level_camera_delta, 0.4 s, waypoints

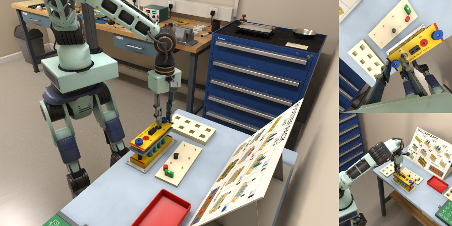R -6 524 745, 0 100 0, -81 0 -58, 32. Base. Camera 1488, 1 56 83, 100 -3 0

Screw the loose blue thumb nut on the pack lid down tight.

R500500500500481500485
